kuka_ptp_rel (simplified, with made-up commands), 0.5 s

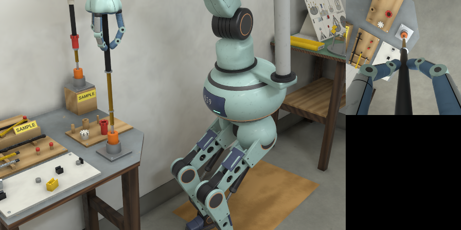R joints -20 27 56 -4 88 -85, 534 179 346, 0 -2 -100, -26 97 -2, 11, tips 0 -13 147, 13 7 146, -11 7 146. Torso joints 196. Camera 934 1225 669, -45 -78 -44, -86 50 0

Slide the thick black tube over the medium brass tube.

PTP_REL {A1 0.29, A2 0.07, A3 7.24, A4 -0.01, A5 -7.31, A6 0.28}
GRIP(0.0)
